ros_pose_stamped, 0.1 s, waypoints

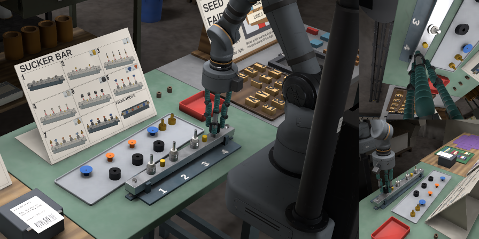R 439 -159 83, 0 0 -100, 41 91 0, 32. Camera -469 1065 1046, 55 -64 -53, -74 -67 5
pose: {position: {x: 0.4392, y: -0.1593, z: 0.0831}, orientation: {x: -0.212, y: -0.977, z: 0.001, w: 0.000}}
gripper: {position: 0.0320}

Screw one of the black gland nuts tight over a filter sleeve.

pose: {position: {x: 0.4392, y: -0.1594, z: 0.0837}, orientation: {x: -0.246, y: -0.969, z: 0.001, w: 0.001}}
gripper: {position: 0.0221}
